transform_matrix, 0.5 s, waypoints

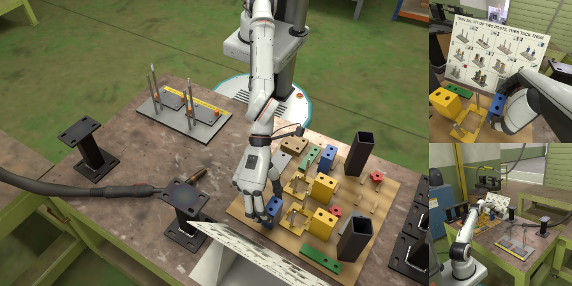R 818 487 87, 1 41 -91, 100 -1 0, 56, tips 22 28 177, 33 105 178, 9 105 178, -14 57 93, -30 56 84. Base. Camera 1315 675 981, -52 -40 -76, -56 82 -5
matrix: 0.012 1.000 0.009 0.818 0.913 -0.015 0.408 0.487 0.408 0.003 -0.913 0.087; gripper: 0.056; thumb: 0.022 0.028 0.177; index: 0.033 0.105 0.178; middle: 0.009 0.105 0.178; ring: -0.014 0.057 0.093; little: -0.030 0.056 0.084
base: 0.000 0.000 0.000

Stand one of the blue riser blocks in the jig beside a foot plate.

matrix: 0.012 1.000 0.010 0.819 0.913 -0.015 0.408 0.487 0.408 0.004 -0.913 0.100; gripper: 0.039; thumb: 0.025 0.070 0.164; index: 0.031 0.083 0.173; middle: 0.008 0.084 0.170; ring: -0.014 0.057 0.085; little: -0.029 0.057 0.077
